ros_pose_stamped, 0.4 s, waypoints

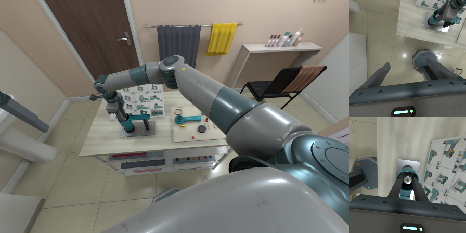R 668 87 981, 0 0 -100, 94 -34 0, 35. L 463 330 1275, 0 0 -100, 0 -100 0, 128. Base. Head -24 52. Camera 125 -28 1576, 56 -25 -79, -40 -91 0
right_pose: {position: {x: 0.6679, y: 0.0865, z: 0.9806}, orientation: {x: 0.818, y: 0.575, z: 0.000, w: 0.002}}
right_gripper: {position: 0.0348}
left_pose: {position: {x: 0.4632, y: 0.3297, z: 1.2745}, orientation: {x: 1.000, y: 0.000, z: -0.001, w: 0.001}}
left_gripper: {position: 0.1280}
base: {forward: 0.0000, left: 0.0000, turn_left: 0.000}
head: {pan: -0.416, tilt: 0.905}

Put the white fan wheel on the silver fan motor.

right_pose: {position: {x: 0.6684, y: 0.0868, z: 0.9908}, orientation: {x: 0.818, y: 0.575, z: 0.001, w: 0.003}}
left_pose: {position: {x: 0.4633, y: 0.3294, z: 1.2746}, orientation: {x: 1.000, y: 0.001, z: 0.000, w: 0.001}}
base: {forward: -0.0001, left: -0.0006, turn_left: 0.000}
